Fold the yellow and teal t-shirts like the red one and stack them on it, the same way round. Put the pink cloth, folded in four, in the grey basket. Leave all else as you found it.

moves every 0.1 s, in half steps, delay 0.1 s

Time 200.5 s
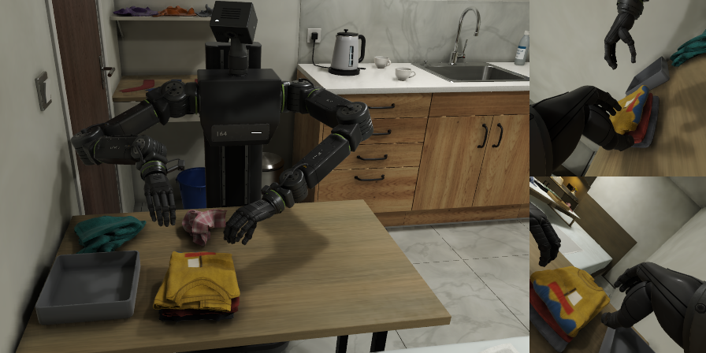C525 R446644494515590459531456415047t513510604i518569605m503569605r490570602l477571591e376630580 L487661501460587470570550551046t513489605i518431605m503431605r489430602l477429592e570607575

R490492489 L525498504500522500500t500501500i499500500m500501500
R491494493 L518498504500516500500t500504500i500498500m500499500
L511498502500512500500i500498500
R497498499500502500500 Lm500499500
hold
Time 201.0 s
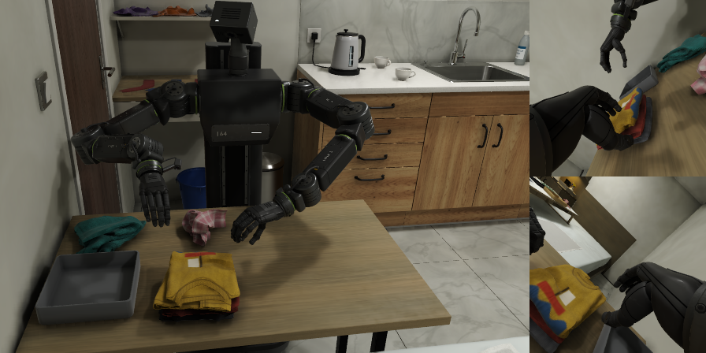C525 R444643491514591460529457414046t512511605i518568605m503569605r490569603l477571591e377630579 L492661502456587477577550540045t513489604i518432605m503432605r489430602l477429592e570607575

hold
hold
hold
B503500500
B512500500
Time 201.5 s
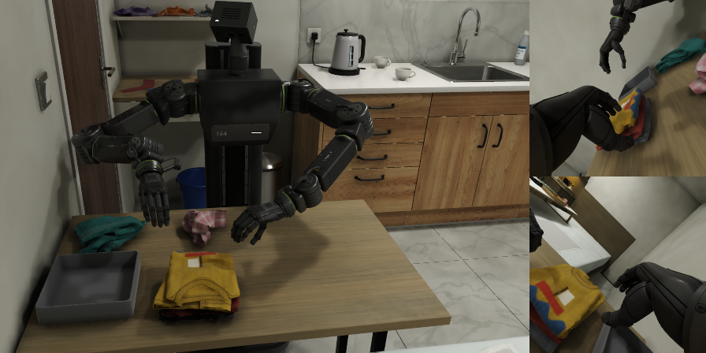C525 R444642491514591460529458414046t512511605i518568605m503569605r490569603l477571591e377630579 L492661502455587478578550538046t513490604i518432605m503431605r489430602l477429592e570607575

B525501500
B537501500
B545501500
B547501501
B544502501
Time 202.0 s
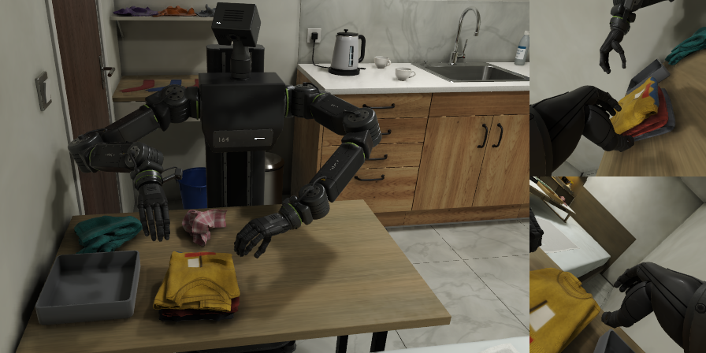C525 R447643474514591460529458414046t512511605i518568605m503569605r490569603l477571591e380630564 L495661485455587478577550539046t513490604i518432605m503431605r489430602l477429592e572607560

B536502500
B525501500
B512500500
hold
hold
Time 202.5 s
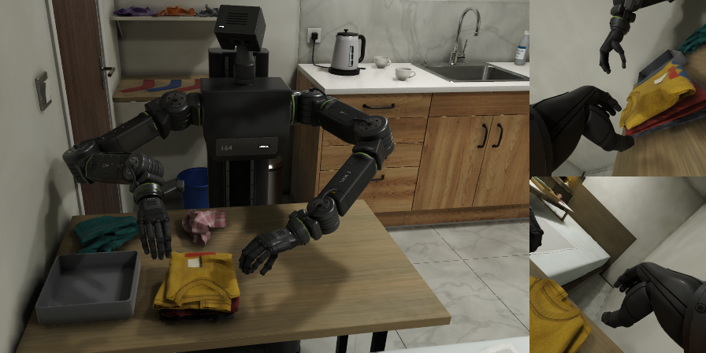C525 R450643460514591460529458414046t512511605i518568605m503569605r490569603l477571591e382629548 L497661471455587478577550539046t513490604i518432605m503431605r489430602l477429592e576607545

hold
hold
hold
hold
hold
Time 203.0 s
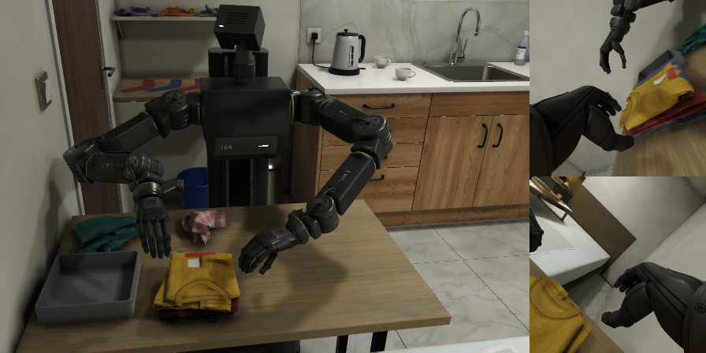C525 R450643460514591460529458414046t512511605i518568605m503569605r490569603l477571591e382630548 L497661471455587478577550539046t513490604i518432605m503431605r489430602l477429592e575607545

hold
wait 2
L501500502
L499502503500502500500
L496504501500504500500
L493508498500508500500
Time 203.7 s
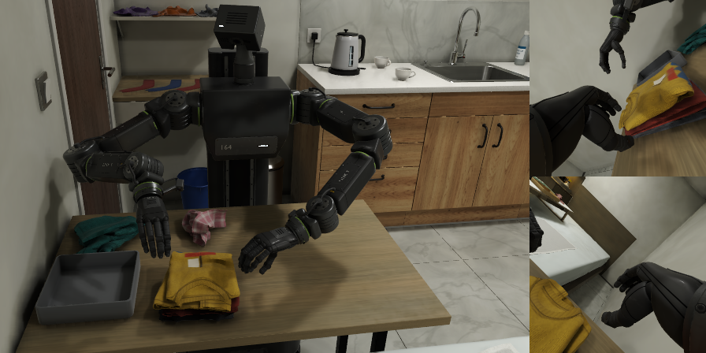C525 R449643461514591460529458414046t512511605i518568605m503569605r490569603l477571591e382630548 L497661471455587478578550538046t513490604i518432605m503431605r489430602l477429592e575607544

L492512496500510500500
L490516495500512500500
L490516495500512500500
L490514497500510500500
L493510498500508500500
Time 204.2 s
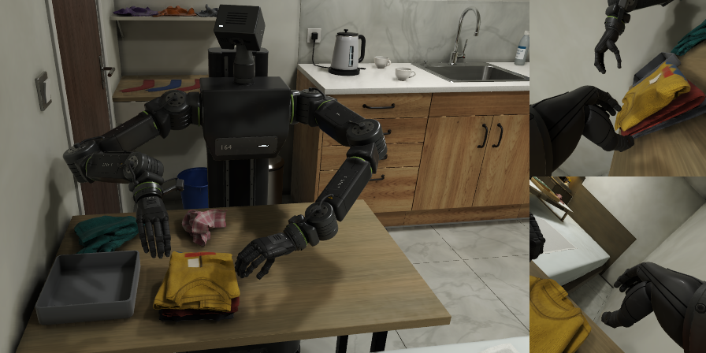C525 R449643461514591460529458414046t512511605i518568605m503569605r490569603l477571591e382630548 L495664470454587481580550533046t513490604i518432605m503431605r489430602l477429592e572610543

L496508499
hold
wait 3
L501498502
L498500501m500501500r500501500l500501500
L496502501499502503500
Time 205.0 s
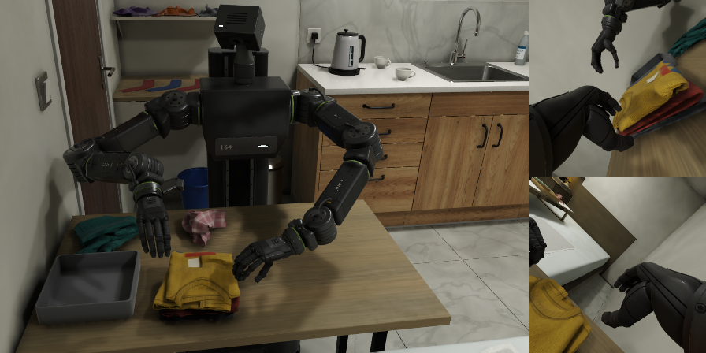C525 R449643461514591460529458414046t512511605i518568605m503569605r490569603l477571591e382630548 L494665470453587482581550531046t513490604i518432605m503431605r489430602l477429592e569611542

L492504501t500499500m500500501
L489504500498502505500i500501500m500501500r500501500
L485506499498502505500m500501500r500502500l500501500
L485508499498504507500t500494500i500503500
L482508498496504508500t500498500i500502500m500502500r500502500l500502500
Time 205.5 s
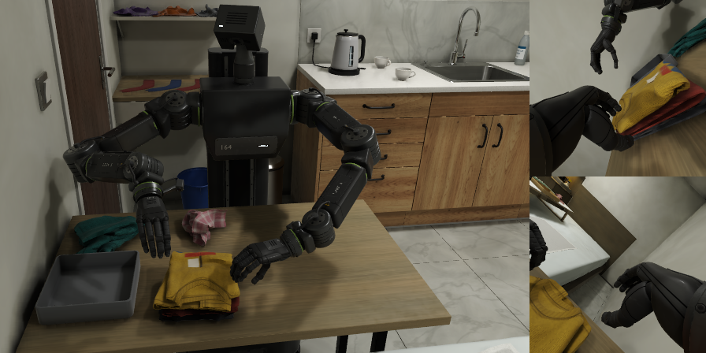C525 R449643461514591460529458414046t512511605i518568605m503569605r490569603l477571591e382630548 L492666469452586482580552530044t513489604i518432605m503432605r490432602l477430592e567614541

L483508500498504507500t500496500i500502500
L485506499498502507500t500499500i500502500m500502500r500502500
L485504499498502505500t500497500r500502500l500502500
L485504499t500490499i500505500m500502500r500504500l500504500
L487504498t499500500i500501500m500501500
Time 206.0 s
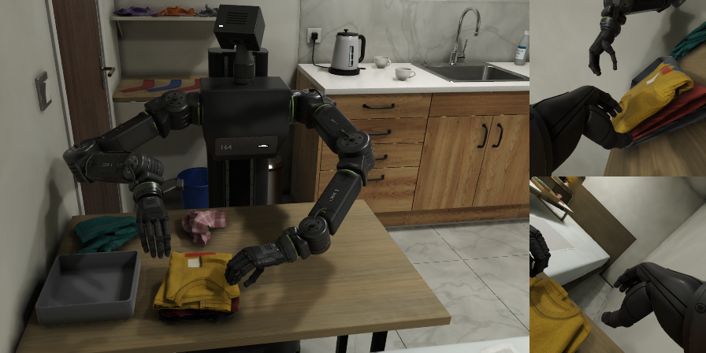C525 R449643461514591460529458414046t512511605i518568605m503569605r490569603l477571591e382630548 L489668469447583483579556527038t513485604i518435605m503435605r490434602l477432592e564618541

L489502500t500492499i500505500m500503500r500504500l500504500
L492502501t500501500i500502500m500502500r500502500l500501500
L494502500t500498500i500504500m500505500r500504500l500504500
Lm500505500
L498502501t500496500i500503500m500501500r500505500l500505500
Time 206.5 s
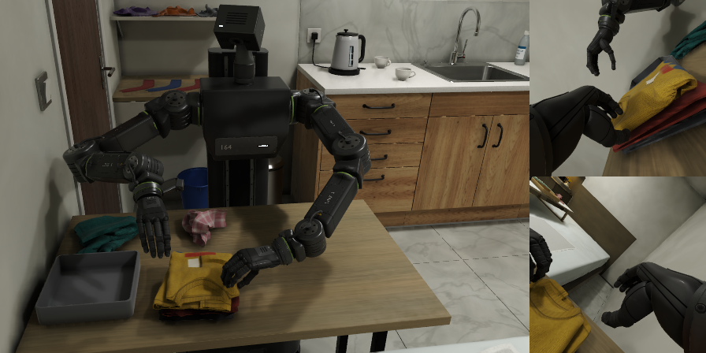C525 R449643461514591460529458414046t512511605i518568605m503569605r490569603l477571591e382630548 L486669468447583482578556526028t513479604i517440605m503438605r490439602l477437592e562619540

L501502502t500500501m500502500r500502500l500501500
L501502502t500497500i500504500m500505500r500504500l500504500
L501502504t500498500m500505500
Lt500496500i500505500m500505500r500505500l500505500
L499502504t500498500i500501500m500501500r500505500l500505500
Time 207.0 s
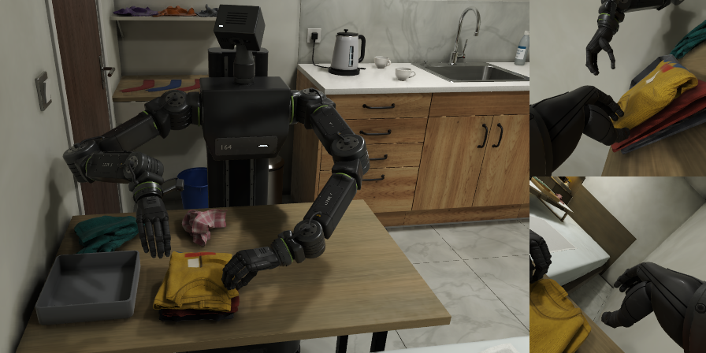C525 R449643461514591460529458414046t512511605i518568605m503569605r490569603l477571591e382630548 L486669468447583482578556526019t513476604i517445605m503444605r490445602l477443592e561620540

L501502502t501487496i500507498m500504499r500505500l500505500
Lt503476490i500514495m500507497r500505500l500505500
L501500502t504472486i499516493m500509496r500503500
Lt503479489i499513495r500502500
Lr500501500l500501500
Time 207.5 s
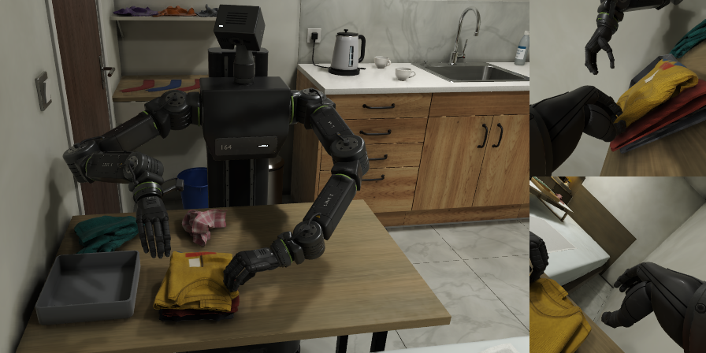C525 R449643461514591460529458414046t512511605i518568605m503569605r490569603l477571591e382630548 L486670468447583482578556526001t513464601i517451604m503451603r490452602l477450592e561620540

Lt503480489m501505498r500501500l500501500
Lt503479489i500515494m501506498r500502500l500502500
Li500516494m500507498l500502500
Lm500507498
Lt503478488i499517493r500502500l500502500
Lm501508497
Li498517493r500502500
Ll500501500
Lt503477487
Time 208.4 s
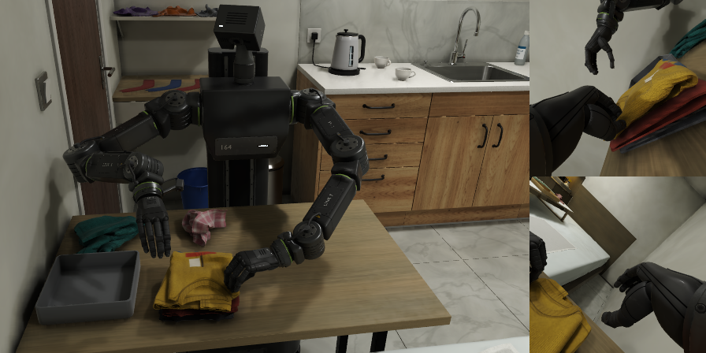C525 R449643461514591460529458414046t512511605i518568605m503569605r490569603l477571591e382630548 L486670468447583482578556526000t513464602i516451605m504452604r490456602l477454592e561620540

Li502518493l500501500
Lt504476487
Lr500501500
Lm500508497l500501500
hold
Li503518492
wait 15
L501496504
L501494504
L501490502
L501486502
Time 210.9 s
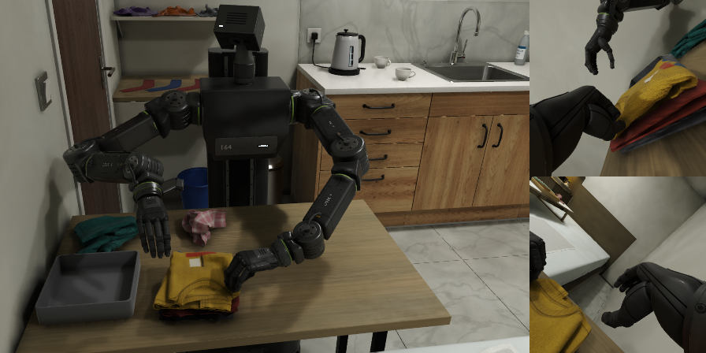C525 R449643461514591460529458414046t512511605i518568605m503569605r490569603l477571591e382630548 L486670468447583482578556526000t512464602i514451605m504453605r490457602l477456592e561620540

L500482500
L500478500
L497476497
L496476495
L495478493
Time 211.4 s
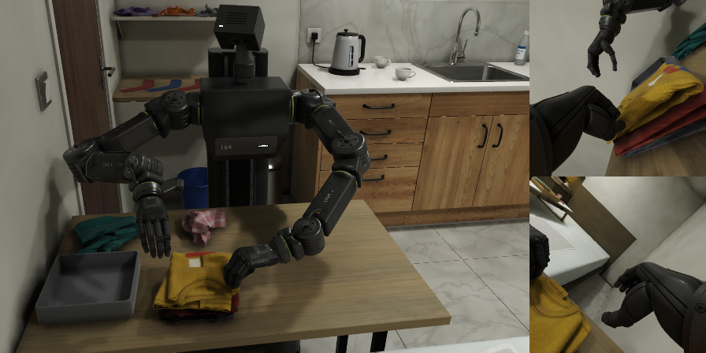C525 R449643461514591460529458414046t512511605i518568605m503569605r490569603l477571591e382630548 L485667467447583482579556526000t512464602i514451605m504453605r490457602l477456592e561618540

L493482492
L490486489
L488488485
L485490482499502503500
L485492480
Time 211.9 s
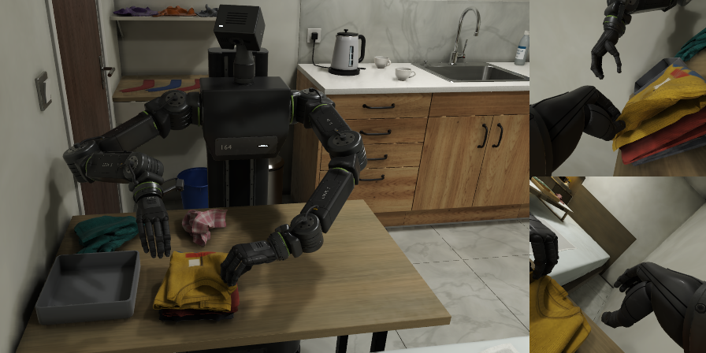C525 R449643461514591460529458414046t512511605i518568605m503569605r490569603l477571591e382630548 L484664465447583482579556526000t512464602i514451605m504453605r490457602l477456592e558616539

L487494481499502503500
L490496484
L494500489499500503500
L499506492
L501512496499500503500
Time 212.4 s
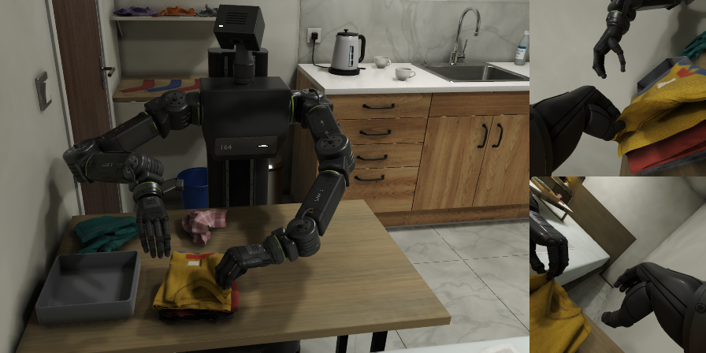C525 R449643461514591460529458414046t512511605i518568605m503569605r490569603l477571591e382630548 L481663461446582483578557525000t512464602i514451605m504453605r490457602l477456592e550619538

L501518497
L502520499499500503500
L503518501
L503514503
L501508504
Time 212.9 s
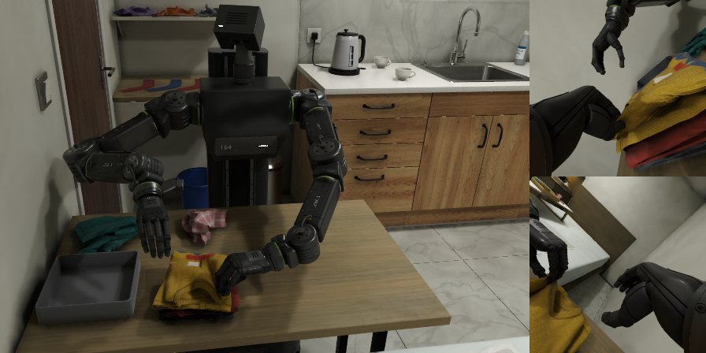C525 R449643461514591460529458414046t512511605i518568605m503569605r490569603l477571591e382630548 L481666460444581482577558525000t512464602i514451605m504453605r490457602l477456592e546623538

hold
hold
hold
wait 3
L502498506
L503498508
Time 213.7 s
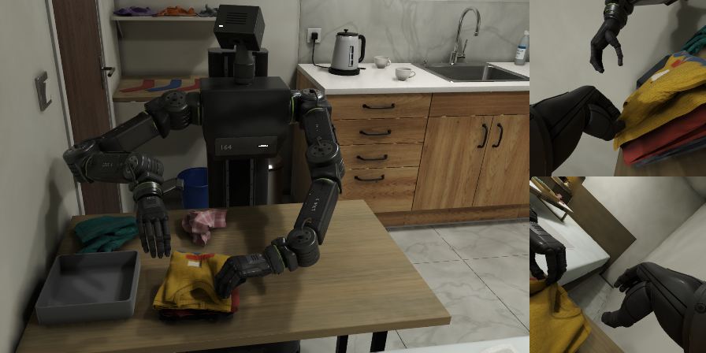C525 R449643461514591460529458414046t512511605i518568605m503569605r490569603l477571591e382630548 L481668460444581482577559525000t512464602i514451605m504453605r490457602l477456592e544624538

hold
L502498506
hold
hold
hold
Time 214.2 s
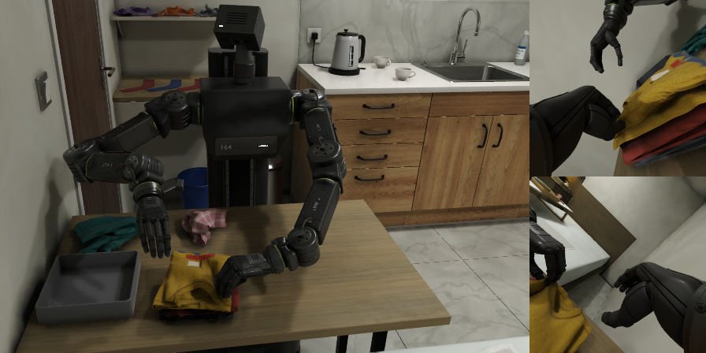C525 R449643461514591460529458414046t512511605i518568605m503569605r490569603l477571591e382630548 L481668460444581482577559525000t512464602i514451605m504453605r490457602l477456592e545623538

hold
L504498505
L506500506
L511500507499500503500
L515502507
L518504509499500504500
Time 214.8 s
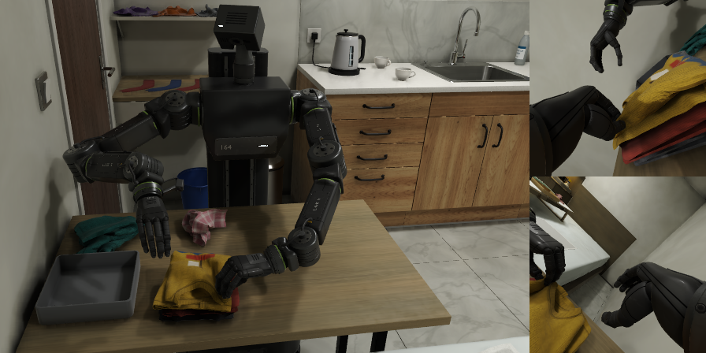C525 R449643461514591460529458414046t512511605i518568605m503569605r490569603l477571591e382630548 L481668460444581482577559525000t512464602i514451605m504453605r490457602l477456592e546624538

L522504509499500504500
L522504509498500505500
L518502509
L511500507499500503500
hold
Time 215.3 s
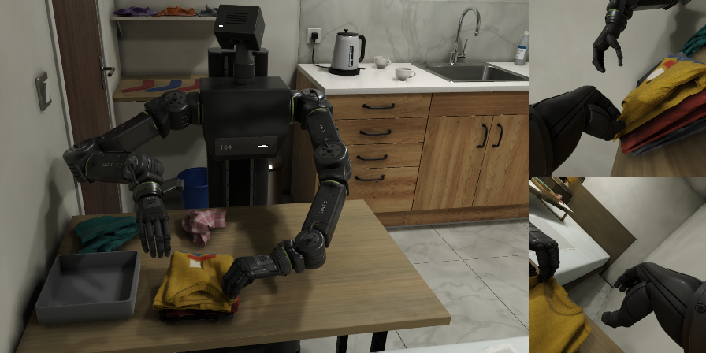C525 R449643461514591460529458414046t512511605i518568605m503569605r490569603l477571591e382630548 L485669461442579481575561524000t512464602i514451605m504453605r490457602l477456592e550625539

hold
hold
L499498503t504478489i503517493m500507497
L496496501t502489496i503511496m500503499r500496500l499496500
Lt500504501i502501499m500498500r500493500l498492500
L496494501t499508502i500498500m500497500l500492500
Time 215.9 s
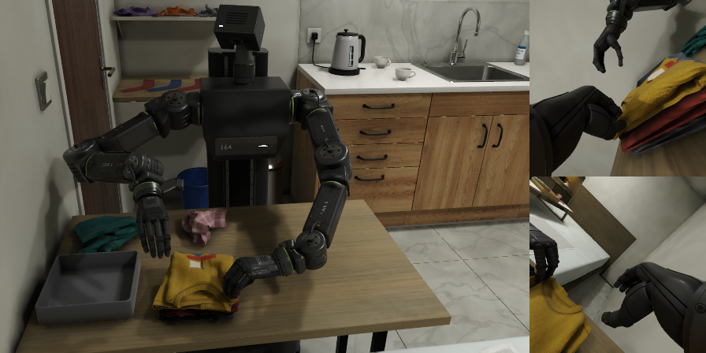C525 R449643461514591460529458414046t512511605i518568605m503569605r490569603l477571591e382630548 L485669461441579481575562524000t514464603i517451606m504452605r490456602l477454592e550625539

L499494503t499513502i501493500m500493500r500491500l501491500
L499492503t499509501i501496500m500497500r500496500l501497500
L501492504t500509500i500493500m500493500r500492500l500493500
Lt500502500i500499500m500498500r500497500l500498500
L504494505t500505500i500494500m500493500r500493500l500493500
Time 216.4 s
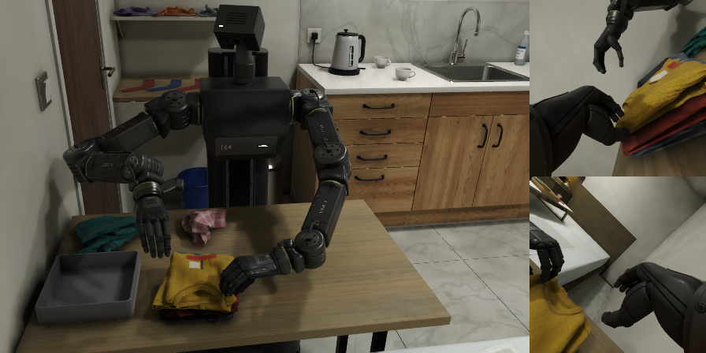C525 R449643461514591460529458414046t512511605i518568605m503569605r490569603l477571591e382630548 L484668461441579481575562524020t513478604i518445605m504445605r490445602l477443592e549625539

L506494504t500502500i500498500m500498500r500497500l500497500
L508492506t500507500i500492500m500493500r500493500l500492500
L511492507t500502500i500498500m500499500r500498500l500498500
L513492508t500506500i500493500m500494500r500494500l500494500
L518490511t500502500i500498500m500498500r500498500l500498500
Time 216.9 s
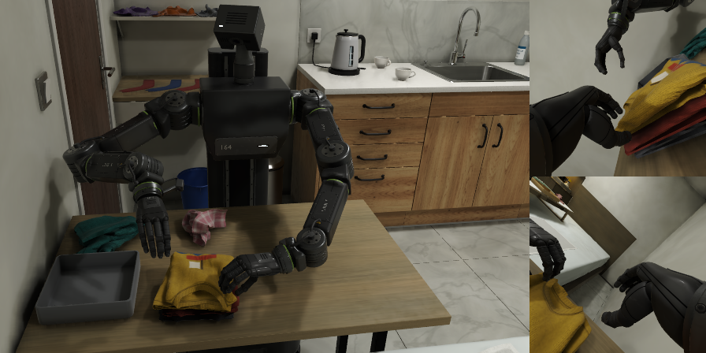C525 R449643461514591460529458414046t512511605i518568605m503569605r490569603l477571591e382630548 L485667461441579481575562524031t512483604i518439605m504439605r490438602l477436592e551624539

L528488514t500505500i500495500m500494500r500495500l500495500
L538484517t500502500i500499500m500498500r500498500l500499500
L545480520500498500500t500504500i500497500m500496500r500496500l500497500
L548478522501494497500
L546476524504486494500
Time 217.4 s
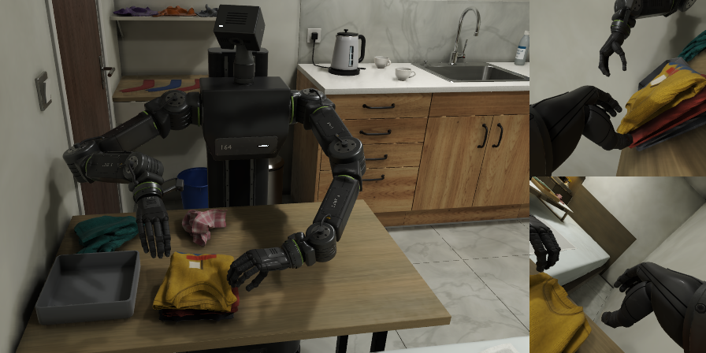C525 R449643461514591460529458414046t512511605i518568605m503569605r490569603l477571591e382630548 L491665463442579481575561524041t512487604i518434605m504433605r489433602l477432592e559621540

L543476525506480492500i500499500l500499499
L539474527505476490500i500499500
L537472527507474489500t500501500l500499500
L537472527507474489500l500499500
L537472527507474489500
